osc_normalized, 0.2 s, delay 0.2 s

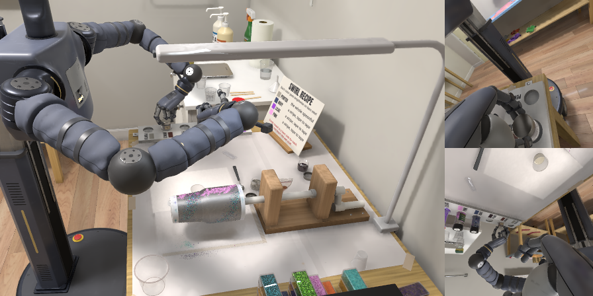R 510 -28 307, -12 98 16, -53 7 -85, 56, tips 16 11 124, 24 82 125, 7 82 125, -10 41 66, -21 39 60. L 339 306 53, -7 2 -100, 86 50 -5, 33, tips 15 -22 124, 23 -70 126, 7 -69 125, -10 -43 56, -22 -41 51. Base. Camera 458 -1022 811, 7 83 -56, 100 -6 3

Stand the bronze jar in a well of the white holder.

[0.000, 0.000, 0.000, 0.000, 0.000, 0.000, -0.16, 0.000, 0.000, 0.000, 0.000, 0.000, 0.000, 0.000, 0.000, 0.000, 0.000, 0.000, 0.000, 0.000, 0.000, 0.000, 0.000, -0.001, -0.031, 0.000, 0.000, 0.000, 0.64, 0.000, 0.000, 0.000, 0.000, 0.000, 0.000, 0.000, 0.000, 0.000, 0.000, 0.000, 0.000, 0.000, 0.000, 0.000, 0.000, 0.000, 0.000]
